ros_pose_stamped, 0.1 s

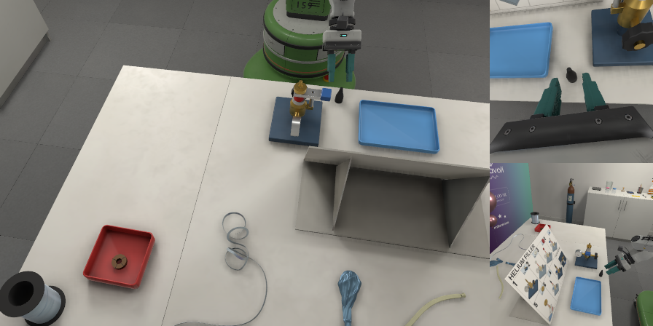R 660 149 57, 71 14 -69, 20 -98 0, 38. Base. Camera 1486 84 829, -54 -14 -83, -21 98 -3
pose: {position: {x: 0.6597, y: 0.1495, z: 0.0573}, orientation: {x: -0.915, y: -0.091, z: -0.390, w: 0.039}}
gripper: {position: 0.0376}
base: {forward: 0.0000, left: 0.0000, turn_left: 0.000}

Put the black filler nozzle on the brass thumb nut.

pose: {position: {x: 0.6688, y: 0.1514, z: 0.0540}, orientation: {x: -0.915, y: -0.091, z: -0.390, w: 0.039}}
